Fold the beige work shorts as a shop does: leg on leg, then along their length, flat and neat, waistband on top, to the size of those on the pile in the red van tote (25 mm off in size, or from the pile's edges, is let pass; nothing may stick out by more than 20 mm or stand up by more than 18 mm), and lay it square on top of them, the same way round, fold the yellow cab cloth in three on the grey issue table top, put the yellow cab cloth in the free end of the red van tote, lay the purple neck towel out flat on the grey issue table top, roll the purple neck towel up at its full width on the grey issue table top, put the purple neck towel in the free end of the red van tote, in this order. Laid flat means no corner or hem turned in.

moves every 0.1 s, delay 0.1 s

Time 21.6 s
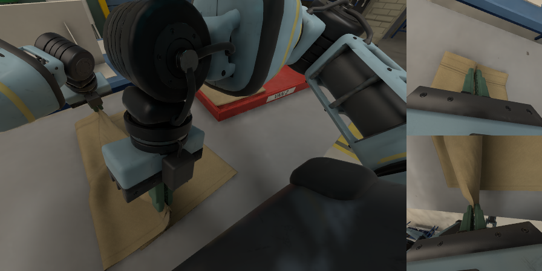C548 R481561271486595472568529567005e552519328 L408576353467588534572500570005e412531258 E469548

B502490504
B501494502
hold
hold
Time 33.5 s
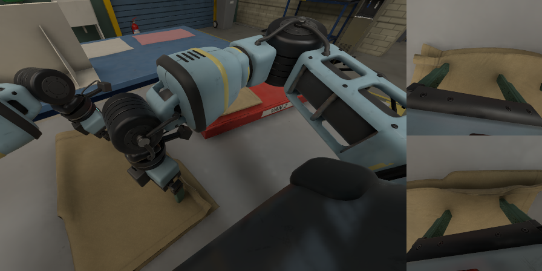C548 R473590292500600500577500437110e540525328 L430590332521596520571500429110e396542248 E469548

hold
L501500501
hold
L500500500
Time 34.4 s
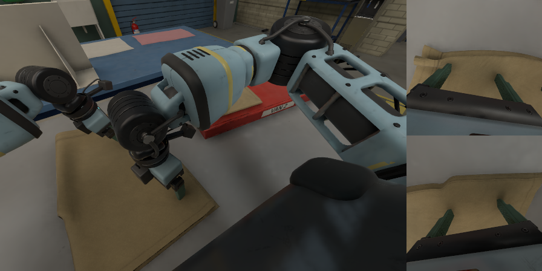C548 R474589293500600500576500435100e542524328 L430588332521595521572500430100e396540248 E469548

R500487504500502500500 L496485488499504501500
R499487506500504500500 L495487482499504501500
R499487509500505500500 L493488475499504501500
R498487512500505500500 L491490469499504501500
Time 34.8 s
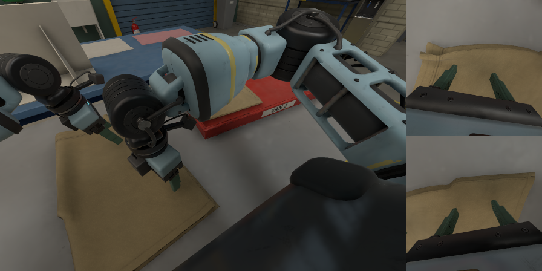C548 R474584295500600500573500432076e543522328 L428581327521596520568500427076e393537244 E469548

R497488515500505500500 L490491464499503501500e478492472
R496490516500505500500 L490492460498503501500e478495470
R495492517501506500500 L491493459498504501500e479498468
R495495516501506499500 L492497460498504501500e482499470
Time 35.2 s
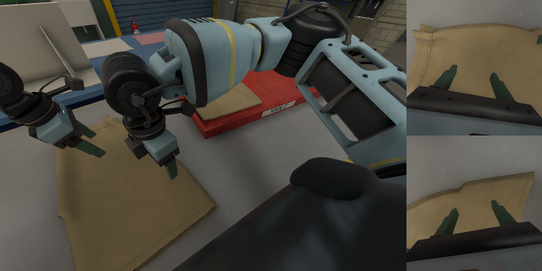C548 R473579301500600500568500427076e545520328 L424577312520596518564501423076e383535233 E469548

R494498516500505500500 L494497462498504501500e485498472
R494501514500505500500 L497501465498504501500e488501476
R494502514500505500500 L500503469498503501500e490499478
R494502512500504500500 L501504472498503502500e492499481
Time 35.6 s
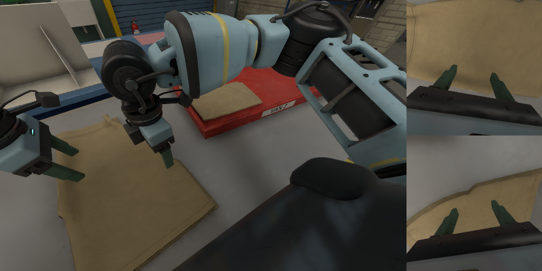C548 R471577307500600500562500421076e545520328 L422576296519597514560500420076e376535221 E469548

R494503511500503500500 L502504475
R495503509501503500500 L503505479498502501500
R496503507500503500500 L502504484
L501502492499501501500
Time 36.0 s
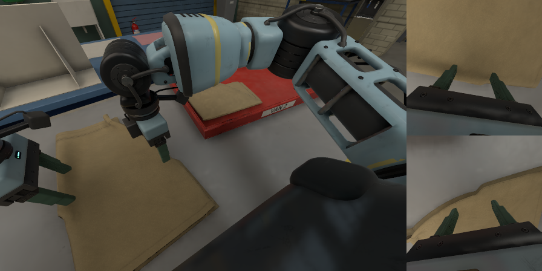C548 R468579312500600500557500418076e544521328 L422578285517598512557500418076e374535214 E469548

R499501501500500500500
hold
hold
L494497521502494498460
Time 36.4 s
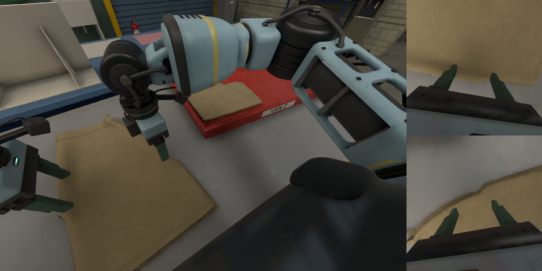C548 R468579313500600500556500417076e543521328 L422579283516598511556500417076e373535213 E469548

L489495542503488497460
L487495550503485497460
L488496549504484497460e511498525
L488497546504484497463e511496522
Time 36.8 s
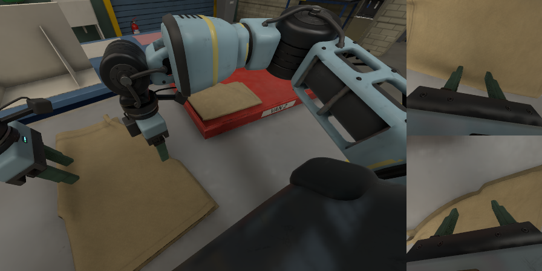C548 R468579313500600500556500417076e543521328 L419577297518597516567500426044e376535220 E469548

L488497543504485498500
L489498540504485498500
L490500538504486497500
L490501536504487498500
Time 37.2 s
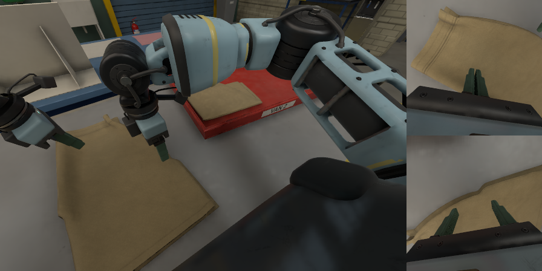C548 R468579313500600500556500417076e543521328 L414576315517595525582500443003e381535230 E469548

L489503535504489499500
L488505534504490499500
L488506532504489499500e513501517
L490507529504489499500e512501514
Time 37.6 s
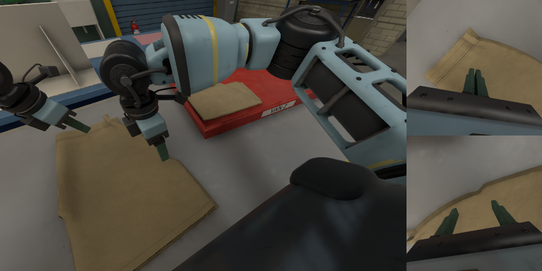C548 R468579313500600500556500417076e543521328 L410577330515593532591500458003e387537238 E469548

L492507527504490499500e513503515
L495508524504490499500
L499509520504490499500
L503509516503493500500
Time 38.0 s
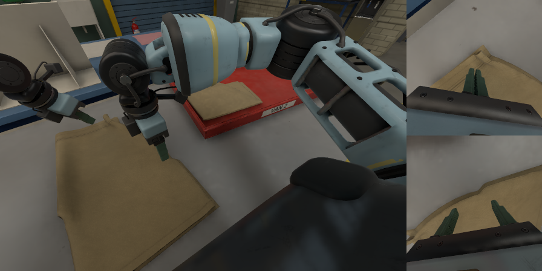C548 R468579313500600500556500417076e543521328 L406580342511591539596500473003e393537245 E469548

L507508513502496500500
L509508510501498500500
L509509510
L509508509
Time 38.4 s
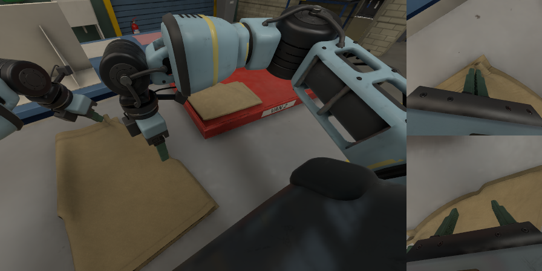C548 R468579313500600500556500417076e543521328 L409584348509590543598500480003e397539248 E469548

L509507508
L509505507
L509504507
L508503506
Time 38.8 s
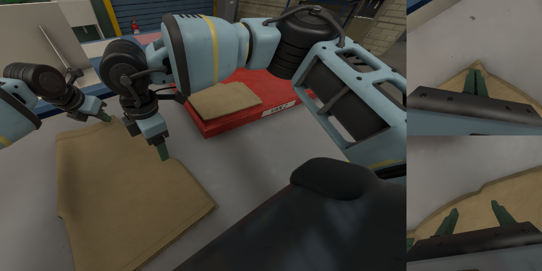C548 R468579313500600500556500417076e543521328 L413587351509590542598500480003e401541252 E469548

L507502505
L506503504
L506503503
L504504502
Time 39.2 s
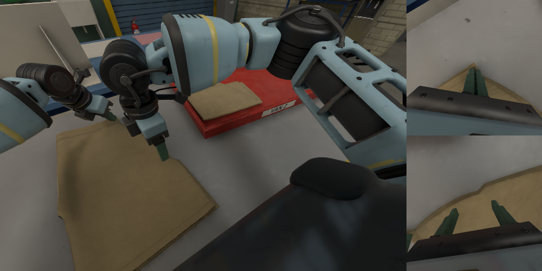C548 R468579313500600500556500417076e543521328 L416588354509590543598500480003e404542254 E469548

L502503502
L501502501
hold
hold
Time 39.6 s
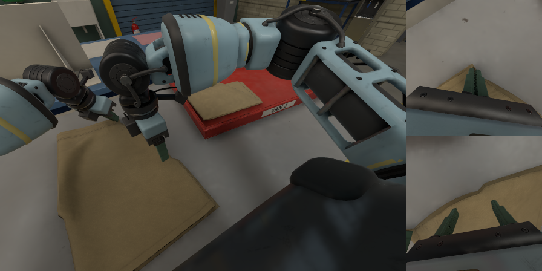C548 R468579313500600500556500417076e543521328 L417590354509590543598500480003e405542255 E469548

hold
L501491501500500500540
L502481501500500500540
L502479499500502500540
L501485496499504501540e498488498
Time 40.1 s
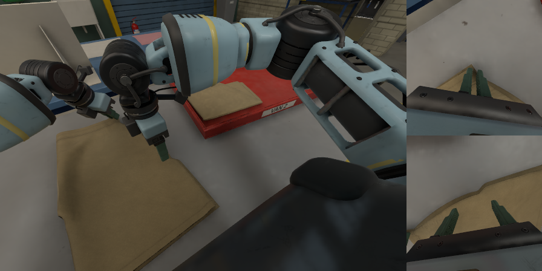C548 R468579313500600500556500417076e544521328 L417586354509590543598500480018e405540255 E469548

L500488491498505501540
L499490485497507501529
L497491476497508501500
L496492470497509501500
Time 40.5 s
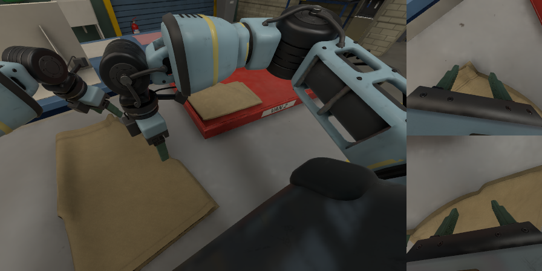C548 R468579313500600500556500417076e543521328 L418580351511591540596501472075e403536253 E469548

L495493463497509501500
L495494459496510501500
L496495456496510501500
L497496456496510501500e476497470
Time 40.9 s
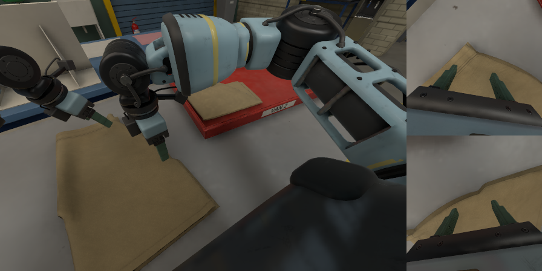C548 R468579313500600500556500417076e544521328 L415577336514593534591501460076e391536243 E469548

L499499458496511501500e480496473
L501500461496511501500
L503502464496511502500
L504502465496511503500
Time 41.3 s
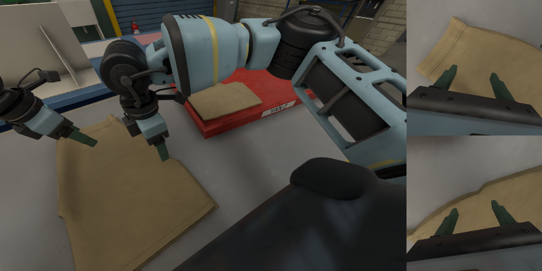C548 R468579313500600500556500417076e543521328 L415576318516595527584501446076e382535231 E469548

L505503466496511503500
L506503467496511503500
L507504469496510503500
L508505470496510503500e494498487
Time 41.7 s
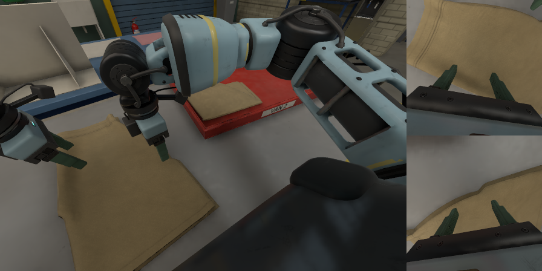C548 R468579313500600500556500417076e543521328 L417577303516597520574502433076e377535223 E469548

L508506472496509502500e494499487
L508506474497508502500e496499490
L507506476497508502500
L507506479497507502500
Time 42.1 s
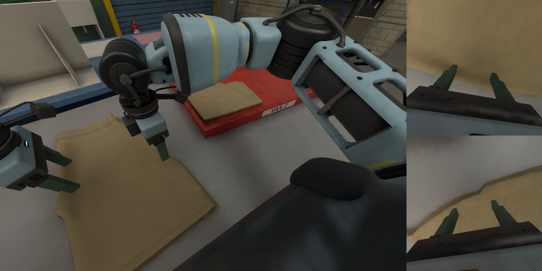C548 R468579313500600500556500417076e544521328 L420579291514598513564501423076e375535218 E469548

L506507482498506501500
L506505486498505501500
L503503492
hold
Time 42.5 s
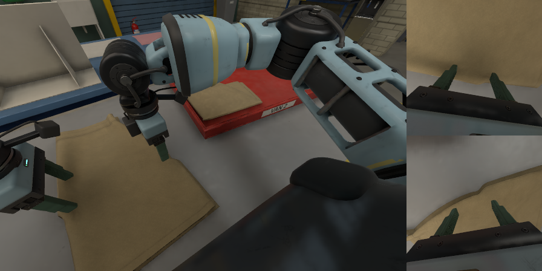C548 R468579313500600500556500417076e544521328 L423582283513599509557500418076e374536215 E469548

L500500500
hold
hold
R500503500 L500502500
R500507500 L500505500
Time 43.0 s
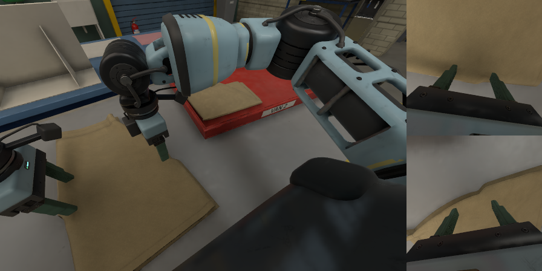C548 R468579313500600500556500417076e543521328 L423582282512599508556500417076e374536215 E469548

R500511499 L499508500500500501500
R500513500 L499509500
R499514500 L500510499499500501500
R499514500e497504500 L500511499
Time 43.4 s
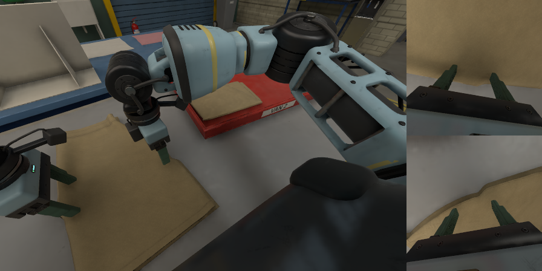C548 R468584313500600500556500417076e543523328 L423585282511599508556500417076e374537215 E469548

R499514499 L499510500
R499513499 L499509500500500501500
R500511500 L499508500
R500508500 L500507499
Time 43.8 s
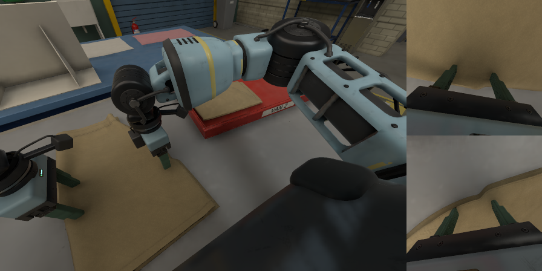C548 R467589313500600500556500417076e542525328 L422589282510599507556500417076e374539215 E469548

R500504500
hold
L500501500499500500500
hold
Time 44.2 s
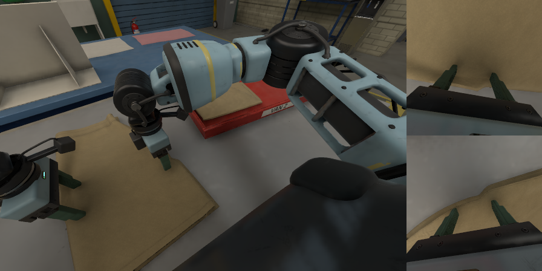C548 R467590313500600500556500417076e542526328 L422590282510599507556500417076e374540215 E469548

hold
R500502500500500500497 L500501500500500500497
hold
R500502500500500500497 L500501500500500500497
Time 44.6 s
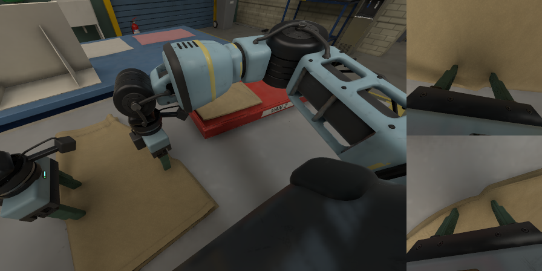C548 R467590313500600500556500417074e542526328 L422590282510599507556500417073e374539215 E469548

R500502500500500500497
R500502500500500500497 L500501500500500500497
R500502500500500500497
R500502501500500500497 L499501501500500500497
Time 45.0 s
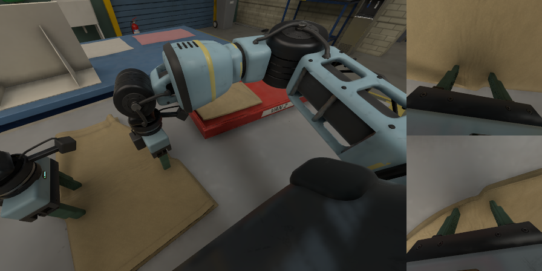C548 R467590313500600500556500417068e542526328 L422590282510599507556500417068e374540215 E469548

R500502501500500500497 Le500497500
R500502500500500500497 L500501500500500500497
R500502500500500500497
R500502500500500500497 L500501500500500500497
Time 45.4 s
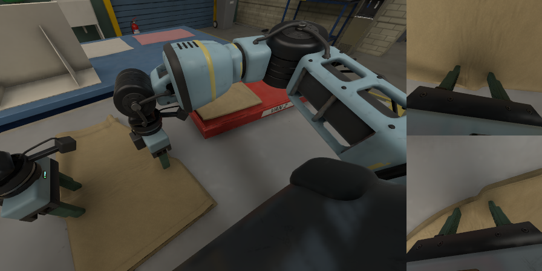C548 R467591313500600500557500418063e542526328 L422590282510599507556500417062e374539215 E469548

hold
R501502501500500500497 L499501501500500500497
hold
R500502500500500500497 L500501500500500500497
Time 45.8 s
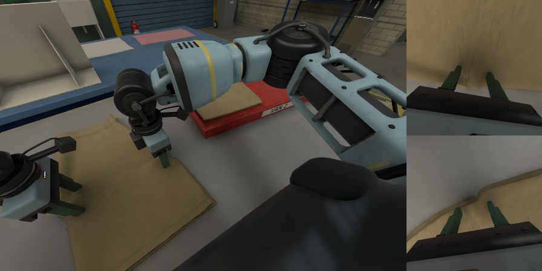C548 R467590313500600500557500418059e542526329 L422590282510599507556500417057e374539216 E469548

L500501500
R500502500500500499497 L500501500500500500497
hold
R500502500500500500497 L500501500500500500497
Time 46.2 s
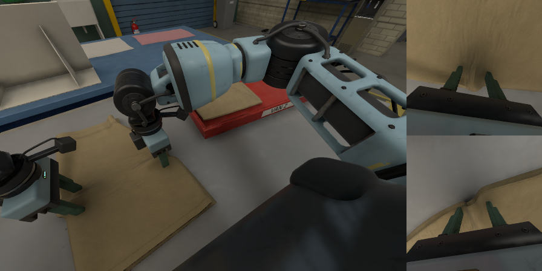C548 R467590313500600500557500418054e542526329 L422590282510599507556500417052e374539215 E469548

hold
R500502501500500500497 L499501501500500500497
hold
R500502500500500500497 L500501500500500500497
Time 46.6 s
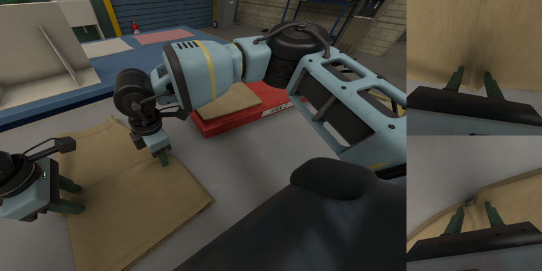C548 R467590313500600500557500418049e542526329 L422590282510599507556500417047e374539215 E469548

L500501500
R500502500500500500497 L500501500500500500497
hold
R500502500500500500497 L499501501500500500497
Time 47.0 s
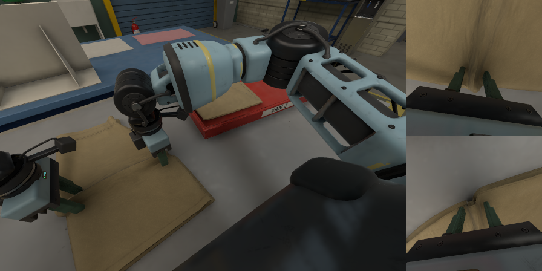C548 R467590313500600500557500417044e542526329 L422590282510599507556500417041e374539215 E469548

hold
R501502501500500500497 L500501500500500500497
L500501500
R500502500500500499497 L500501500500500500497
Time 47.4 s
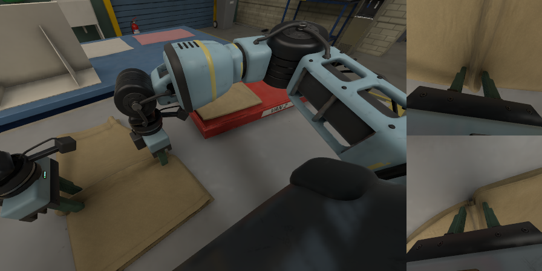C548 R467590313499600500556500417038e543526329 L422590282510599507556500417036e374539216 E469548

hold
R500502500500500500497 L499501501500500500497
hold
R500502501500500500497 L500501500500500500497
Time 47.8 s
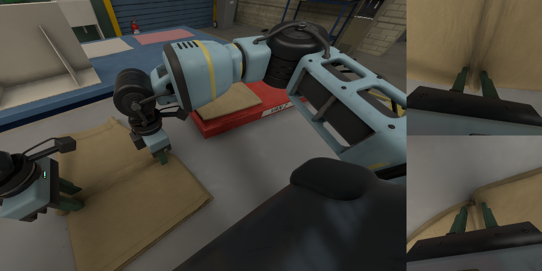C548 R467590313500600500556500417033e542526329 L422590282510599507556500417031e374539216 E469548

hold
R500503500500500500497 L500501500500500500497
hold
R501502500500500500497 L499502501500500500497
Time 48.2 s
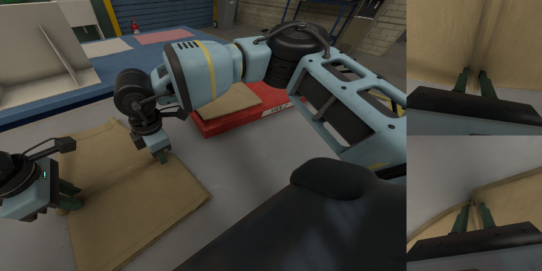C548 R467591313500600500556500417028e542526329 L422590282510599507556500417027e374539215 E469548

hold
R500502501500500499497 L500501500500500500497
L500501500
R500503500500500500497 L500501500500500500497
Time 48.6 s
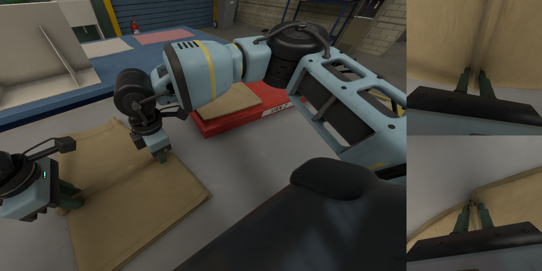C548 R467590313500600500557500417024e542526329 L422590282510599507556500417022e374539215 E469548

hold
R501502500500500500497 L500501500500500500497
hold
R500503500500500499497 L500501501500500500497
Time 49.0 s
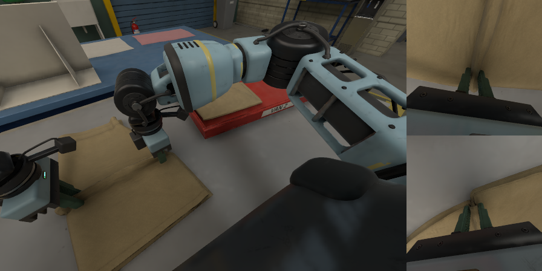C548 R467590313499600500556500417020e542526329 L422590282509599507556500417018e374539215 E469548

hold
R500503500500500500497 L499501500500500500497
hold
R501503500500500500497 L500501500500500499497
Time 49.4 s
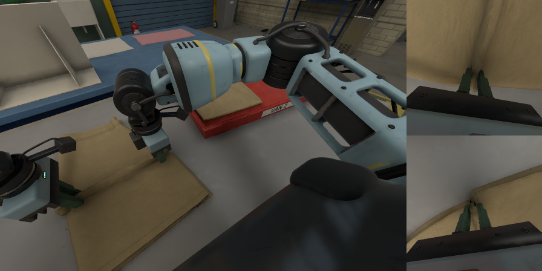C548 R467590313500600500556500417018e542526329 L422590282509599507556501417015e374539215 E469548

hold
R500503500500500499497 L500502501500500500497
hold
R501503500500500500497
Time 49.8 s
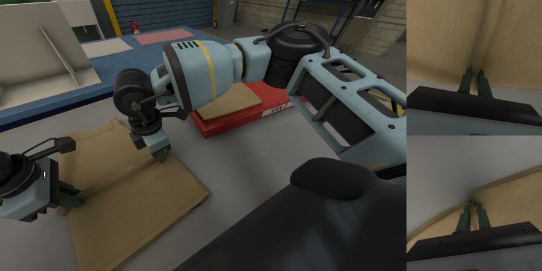C548 R467590313500600500556500417016e542526329 L422590282510599507556500417015e374539215 E469548

R501503500500500500500
R501503500500500499497
R500503500500500499500
hold
